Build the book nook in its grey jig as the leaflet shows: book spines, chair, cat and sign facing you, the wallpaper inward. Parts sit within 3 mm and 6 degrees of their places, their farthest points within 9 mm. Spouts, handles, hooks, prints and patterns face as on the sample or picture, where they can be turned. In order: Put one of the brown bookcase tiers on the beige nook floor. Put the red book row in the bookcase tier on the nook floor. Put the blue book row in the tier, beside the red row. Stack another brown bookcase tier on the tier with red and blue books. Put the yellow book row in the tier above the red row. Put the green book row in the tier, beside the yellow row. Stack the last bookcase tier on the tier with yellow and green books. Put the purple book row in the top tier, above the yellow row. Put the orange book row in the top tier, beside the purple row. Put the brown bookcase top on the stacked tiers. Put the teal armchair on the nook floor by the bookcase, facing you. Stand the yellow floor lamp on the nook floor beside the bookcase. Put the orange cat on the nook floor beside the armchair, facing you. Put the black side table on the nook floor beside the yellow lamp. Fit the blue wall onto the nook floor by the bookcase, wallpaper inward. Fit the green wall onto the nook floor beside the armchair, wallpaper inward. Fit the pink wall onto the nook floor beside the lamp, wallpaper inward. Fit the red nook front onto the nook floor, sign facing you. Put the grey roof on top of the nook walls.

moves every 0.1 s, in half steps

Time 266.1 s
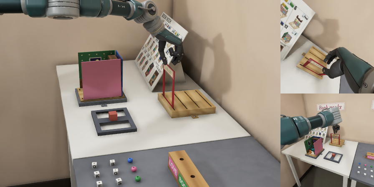C524 R532619592502600500597498525018t515530624i524563625m506563625r490540566l479539559e443554529

R489536495
R490534498
R492524498
R495510497
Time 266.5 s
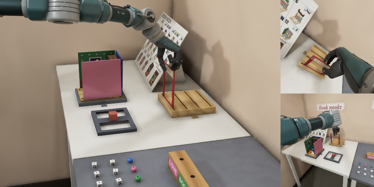C524 R532625592502600500597498525018t515530624i524563625m506563625r490540566l479539559e443557529

hold
R493500496
R493500496t500502500i500498500m500497500
Rt500505500i500496500m500495500
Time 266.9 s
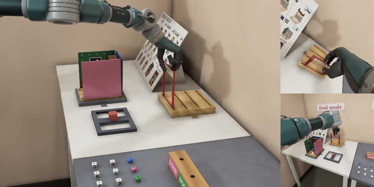C524 R532625592502600500597498525016t515531624i524562625m506562625r490540566l479539559e443557529

Ri500496500m500495500
Rt500504500i500496500m500495500
Rt500504500i500495500m500495500
Rt500504500m500495500
